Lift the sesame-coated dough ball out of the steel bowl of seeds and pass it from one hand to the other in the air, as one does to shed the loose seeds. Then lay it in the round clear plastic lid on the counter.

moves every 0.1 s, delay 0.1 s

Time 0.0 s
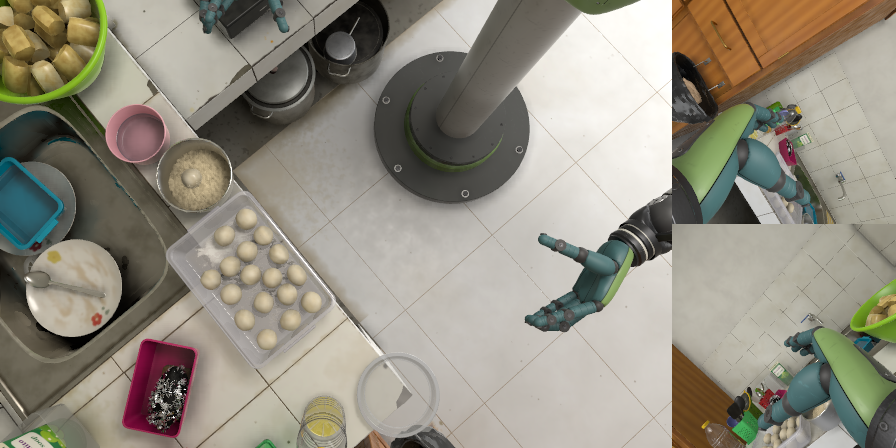C584 R466697351506490401404474496096t515488623i521606624m504606625r487607622l472604602e534711467 L575688248401490506507488599096t515512623i521394624m504394625r487393622l472396602e691708319

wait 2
Li501500500r500511501l500502501
Li502500500m501500500r500542494l502524507
Lm502500500r502564467l506554496
Lr503552448l507562468
Li501500500r502524454l504539454
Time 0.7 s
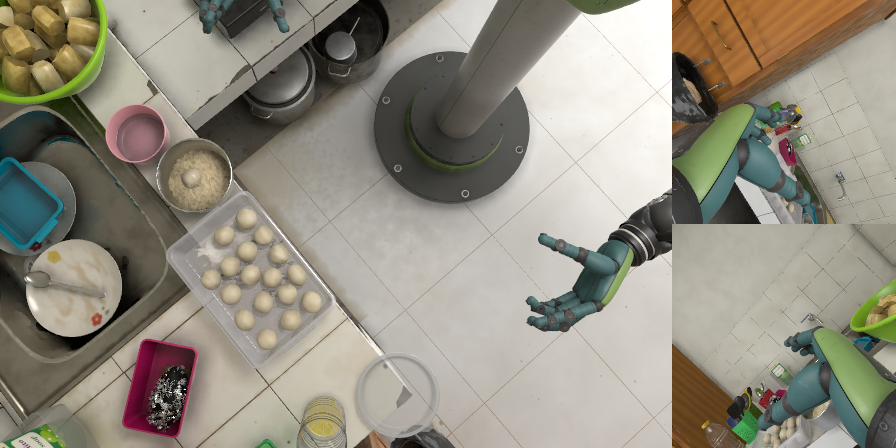C584 R466697351506490401404474496096t515488623i521606624m504606625r487607622l472604602e534711467 L575688248401490506507488599096t515512623i523395624m505394625r488435615l474421609e691708319

Lr501504475l502513462
Ll500499483
Lr500500498
Lr500500498
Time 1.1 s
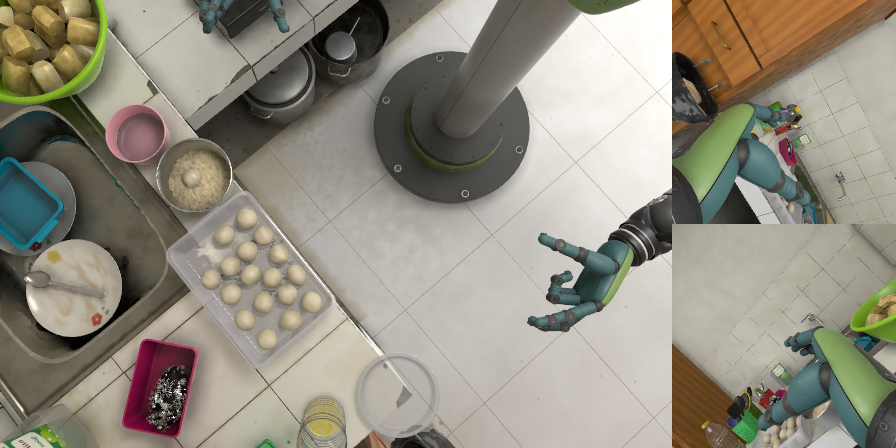C584 R466697351506490401404474496096t515488623i521606624m504606625r487607622l472604602e534711467 L575688248401490506507488599096t515512623i524395624m506394625r490460568l478461562e691708319

Ri501500500r500489501l500498501 Ll501500499
Ri502500500m501500500r500458494l502476507
Rm502500500r502436467l506446496
Rm502500500r503448447l507438468
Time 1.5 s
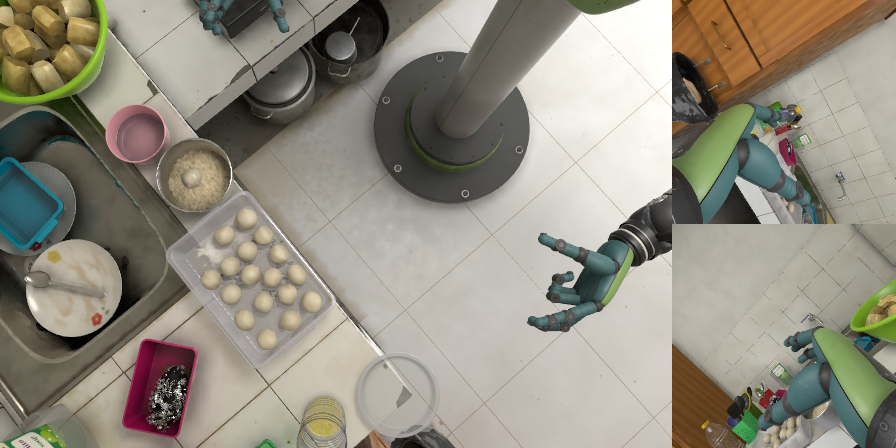C584 R466697351506490401404474496096t515488623i522605624m504606625r487579621l473591608e534711467 L575688248401490506507488599096t515512623i524395624m506394625r490460566l479461560e691708319

Ri501500500r502476454l504461454
Rr501496475l502487462
Rr500500493l500501483
Ri500498501r500500496l501500495 Li500502501
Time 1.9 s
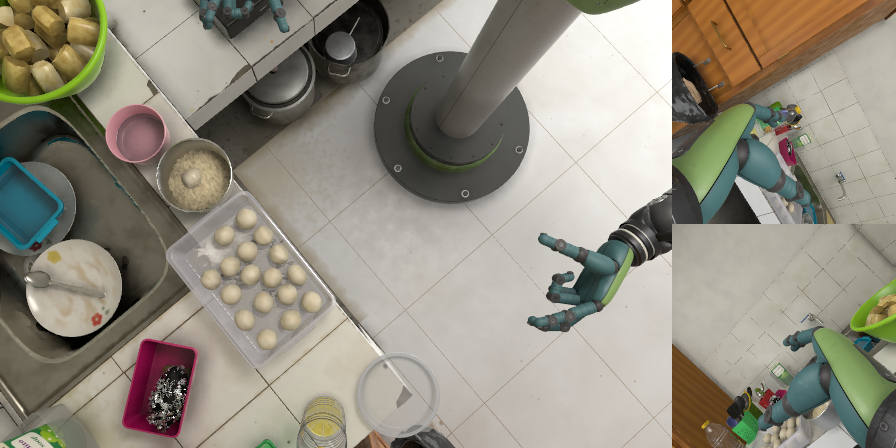C584 R466697351506490401404474496096t515488623i524605624m506606625r490540569l478539563e534711467 L575688248401490506507488599096t515512623i524395624m506394625r490460566l479461560e691708319

R499500499502500501500t500506501i500491501m500494500l501500498 Lt500494501i500509501m500506500
R497499497505499504500t500511501i500486501m500488500r500500499 Lt500489501i500514501m500512500
R495498494508498506500t500512501i500488500m500488500l500500499 Lt500488501i500512500m500512500
R493499492511497508500t500513500i500490499m500488500 Lt500487500i500510499m500512500
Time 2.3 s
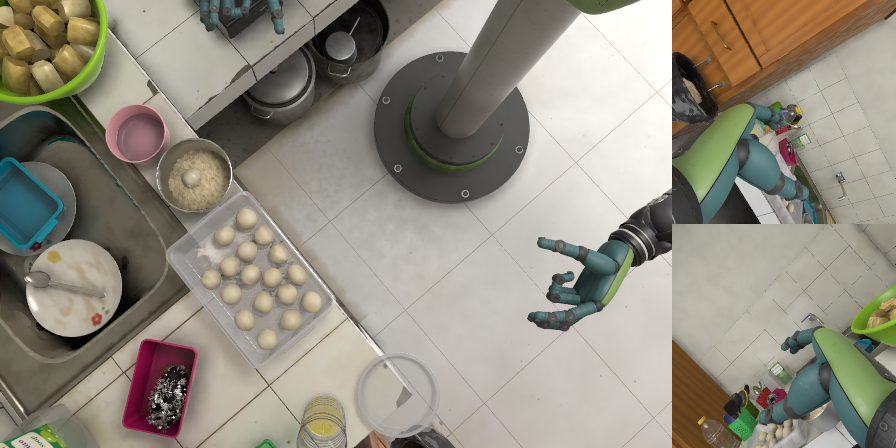C584 R465697350508495400405470494085t515496624i524594626m506598625r490540566l479539560e532711468 L575688248401490506507488599085t515504624i524406626m506402625r490460566l479461560e691708319

R492499489514497510500t500513500i500489500m500488500 Lt500487500i500511500m500512500
R491500487515497511500t500513500i500489500m500488500 Lt500489500i500505500m500512500
R490500487515497511500t500506500i500494500m500490500 Lt500494500i500505500m500505500
R489501486516497512500t500504500i500496500m500495500 Lt500499500i500501500m501500500
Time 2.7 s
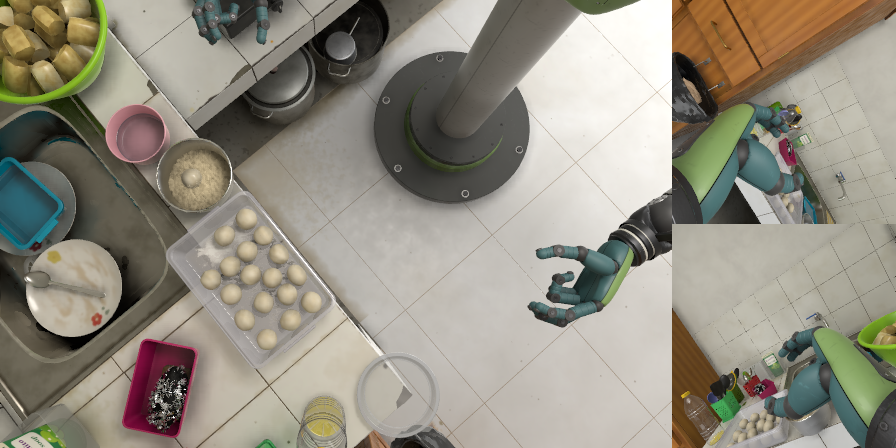C584 R462697346511514402410460484060t515509624i524582625m506585625r490540566l479539560e521705469 L575688248401490506507488599061t515491624i524416625m506415625r490460566l479461560e691708319

R489501485515497512500t500499500i501500500m501500500 Lt500490499i500506499m500504499r500500499l500500499
R490502484515497511500t500510499i500494500m500496499r500500499l500500499 Lt500498500i500501500m500502500r500499500
R489503484515497511500t500502500i500499500m500498500r500501500l501500500 Lt500491499i500505500m500506499r500500499
R488504483515497511500t500508499i499496499m500495499r500500499l500500499 Lt500504500i500498500m500500501r500500501
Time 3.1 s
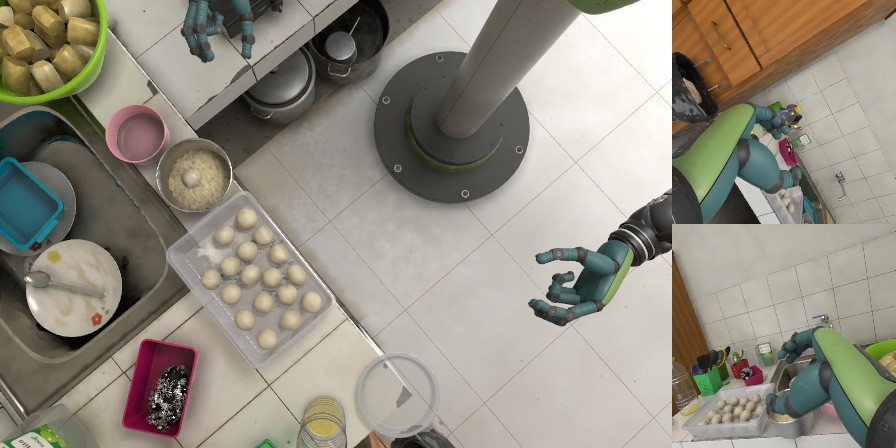C584 R457699338511541409420450468048t515516624i524577625m506579625r490540566l478539559e506697468 L575688248401490506507488599050t515485624i524420625m506419625r490460566l479461559e691708319

R488504482515497511500t500498500i500502500m500501500r500500501l501500500 Li500499500m500499500
R488505482516497511500m500501500
R489506482515497511500 Lm500499500
R488507481515497511500
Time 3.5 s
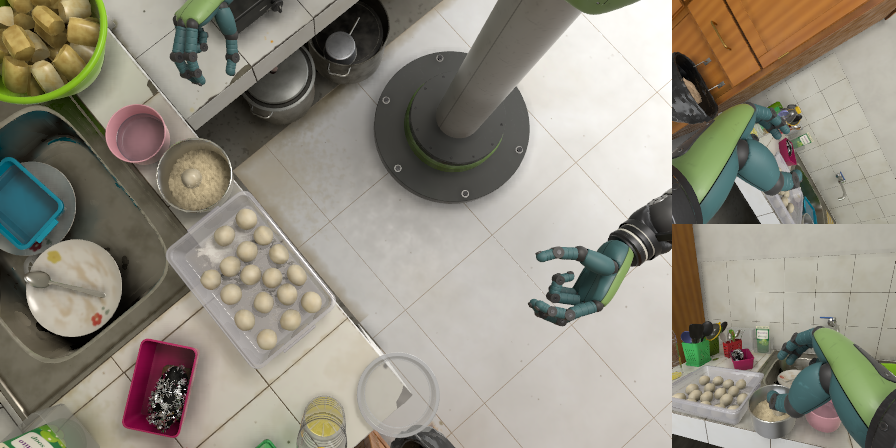C584 R452703331506562421431446452047t515516624i524578625m506579625r490540566l479539559e492687462 L575688248401490506507488599054t515488624i524419625m506419625r490460566l479461559e691708320

R487508481515497511500
R487508481515497511500
R488509481516497512500
R488510480516497512500
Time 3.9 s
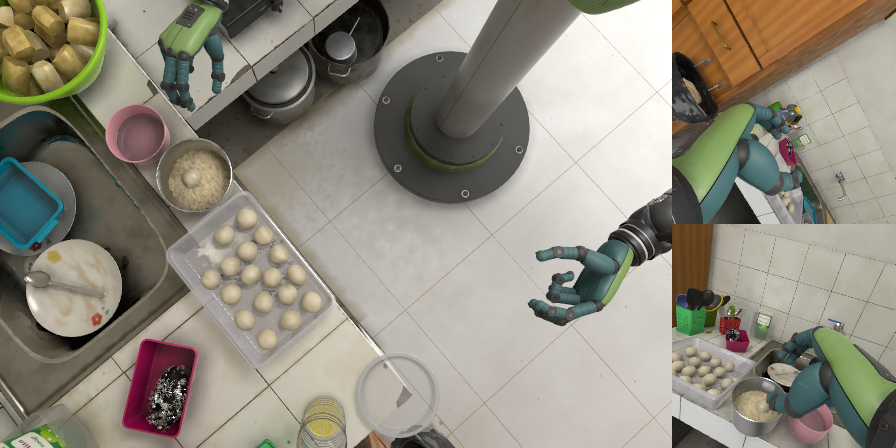C584 R446707323498578437442448437048t515515624i524578625m506579625r490540566l479539559e481678453 L575688248401490506507488599054t515488624i524419625m506419625r490460567l479461559e691708320

R488511479515497511500
R488512479515497511500
R488513480515497511500
R488514479515497511500
